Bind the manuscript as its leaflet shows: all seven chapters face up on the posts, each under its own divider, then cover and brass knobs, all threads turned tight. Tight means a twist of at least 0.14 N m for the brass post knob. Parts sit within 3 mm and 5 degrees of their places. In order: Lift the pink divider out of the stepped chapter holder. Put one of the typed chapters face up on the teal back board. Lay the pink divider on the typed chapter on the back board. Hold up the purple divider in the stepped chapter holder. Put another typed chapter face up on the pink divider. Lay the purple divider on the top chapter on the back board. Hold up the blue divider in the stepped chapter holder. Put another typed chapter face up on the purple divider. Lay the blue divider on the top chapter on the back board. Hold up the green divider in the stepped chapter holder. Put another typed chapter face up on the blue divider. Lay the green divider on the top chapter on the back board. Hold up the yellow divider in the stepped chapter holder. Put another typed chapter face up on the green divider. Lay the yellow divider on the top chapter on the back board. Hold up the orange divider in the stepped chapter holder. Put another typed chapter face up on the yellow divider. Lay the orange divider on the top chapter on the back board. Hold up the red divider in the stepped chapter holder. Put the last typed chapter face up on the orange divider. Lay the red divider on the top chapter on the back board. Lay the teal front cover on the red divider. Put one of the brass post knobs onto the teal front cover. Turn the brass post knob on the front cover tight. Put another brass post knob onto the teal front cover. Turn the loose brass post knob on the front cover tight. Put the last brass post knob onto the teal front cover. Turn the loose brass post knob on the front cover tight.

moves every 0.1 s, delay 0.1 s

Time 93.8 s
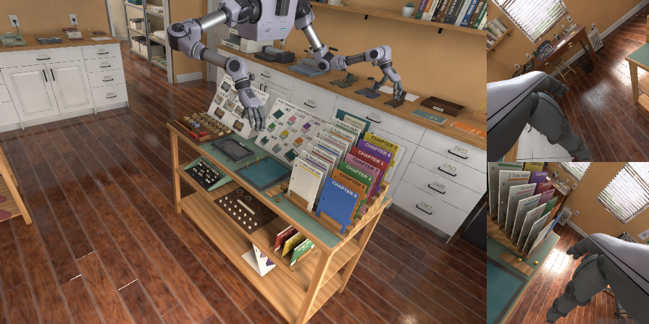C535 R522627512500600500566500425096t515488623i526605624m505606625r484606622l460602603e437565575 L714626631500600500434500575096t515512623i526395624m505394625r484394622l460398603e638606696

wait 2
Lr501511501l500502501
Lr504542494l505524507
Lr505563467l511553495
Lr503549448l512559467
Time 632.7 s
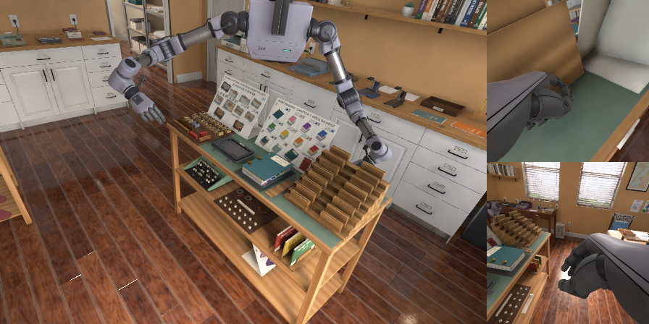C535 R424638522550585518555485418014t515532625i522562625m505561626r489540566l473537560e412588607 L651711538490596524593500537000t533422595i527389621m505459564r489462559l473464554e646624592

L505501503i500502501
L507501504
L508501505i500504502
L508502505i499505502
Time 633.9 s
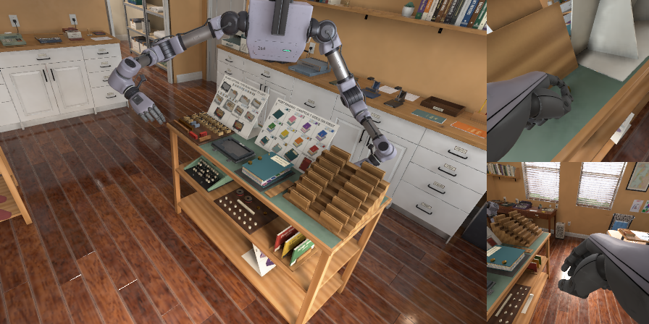C535 R424638522550585518555485418014t515532625i522562625m505561626r489540566l473537560e412588607 L659711542489597524593501538000t533422595i527387620m505459564r489462559l473464554e650621591

L509502506i499510503
L509503506i499510503
L510503506i499510504
L510502506
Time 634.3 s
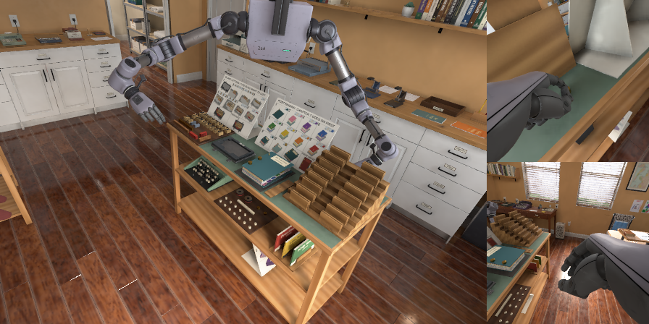C535 R424638522550585518555485418014t515532625i522562625m505561626r489540566l473537560e412588607 L663711544489596524593501538000t533422595i527388620m505459564r489462559l473464554e651620590

L510502506i499512504
L509503505
L508503505
L508503505i499512504
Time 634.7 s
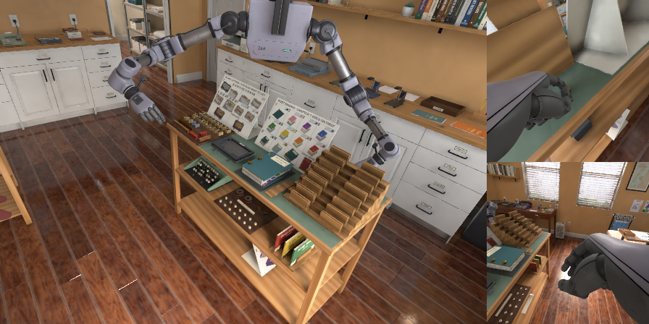C535 R424638522550585518555485418014t515532625i522562625m505561626r489540566l473537560e412588607 L666711546489596524593502538000t533422595i527388621m505459564r489462559l473464554e652618588

L507502505
L505502504
hold
hold
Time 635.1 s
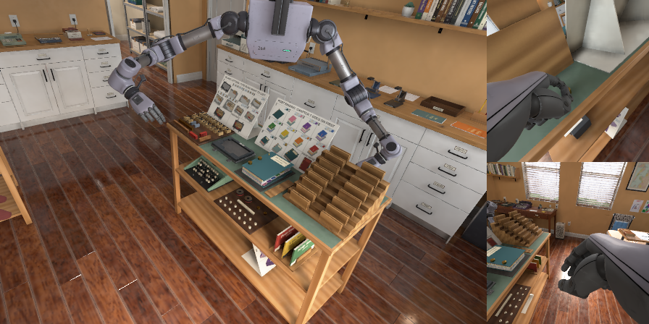C535 R424638522550585518555485418014t515532625i522562625m505561626r489540566l473537560e412588607 L668711547489597524593501538000t533422595i526390622m505459564r489462559l473464554e652617587

hold
L501495501
L500489501500501498500
L494483500497505498500i500503500
L485479496493511498500i501493498
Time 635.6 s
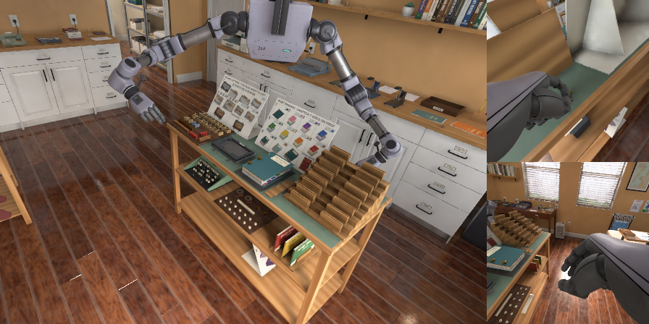C535 R424638522550585518555485418014t515532625i522562625m505561626r489540566l473537560e412588607 L668708547490597524593500537000t533422595i525399625m505459564r489462559l473464554e654618592

L471477492488521497500i501491497
L462477488484528496500i501493498
L465481489485525497500
L477487492489517499500
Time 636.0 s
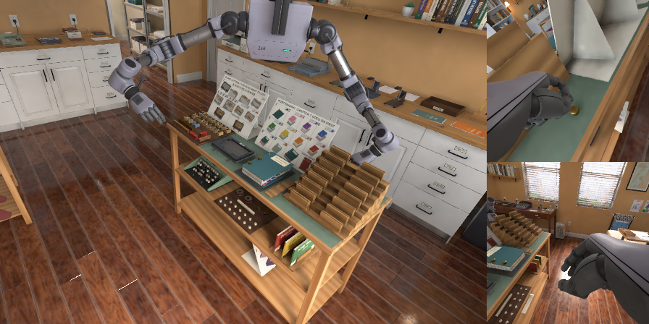C535 R424638522550585518555485418014t515532625i522562625m505561626r489540566l473537560e412588607 L658699543500600509599499510000t533422595i526392622m505459564r489462559l473464554e657619606

L489493496495509500500
L496498498498503500500
hold
hold
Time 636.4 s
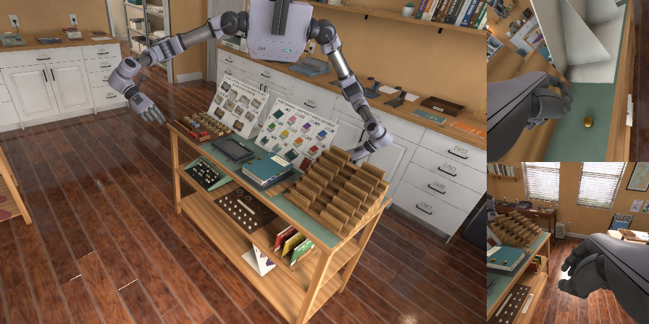C535 R424638522550585518555485418014t515532625i522562625m505561626r489540566l473537560e412588607 L652696541502600499600498494000t533422595i526390622m505459564r489462559l473464554e656620609

hold
hold
Lt500502502
Lt499516516i500501501m500500502
Lt495540529i500503502m500499505r500499502l500500501
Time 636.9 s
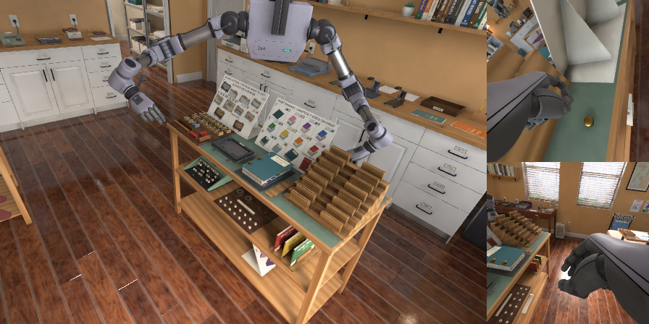C535 R424638522550585518555485418014t515532625i522562625m505561626r489540566l473537560e412588607 L652696541502600499600498495000t533423596i526390622m505459564r489462559l473464554e656620609

Lt488575526i499506503m500500506r500499504l500499503
Lt487565514i500504502m500498507r500499505l500499504
Lt488544501r500499505l500499504
Lt493522496m500498504r500498504l500499503
